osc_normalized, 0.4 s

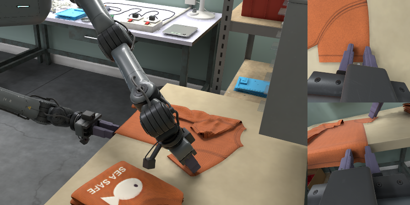R 401 276 738, 73 68 0, 68 -73 0, 28. L 678 420 771, -4 56 -83, 100 9 1, 24. Base. Camera 1323 11 1366, -81 36 -47, 39 92 4

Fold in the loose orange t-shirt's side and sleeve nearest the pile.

[0.000, 0.000, 0.000, 0.000, 0.000, 0.000, 0.41, 0.000, -0.001, -0.019, 0.000, 0.000, 0.000, 0.60, 0.000, 0.000, 0.000]
